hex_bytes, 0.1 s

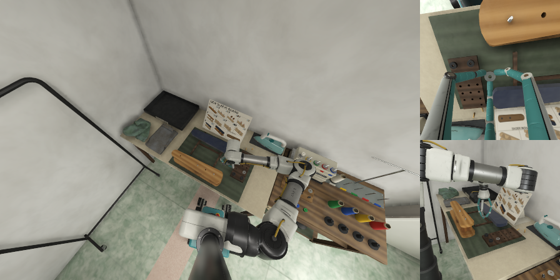R 136 1040 379, 0 100 0, -40 0 92, 22, tips 0 -17 199, 15 8 199, -15 9 200. Base. Camera 1991, 0 87 49, 100 0 0

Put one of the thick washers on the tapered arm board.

8FF88F7B6804804749F50800800800800800800800800800800800800
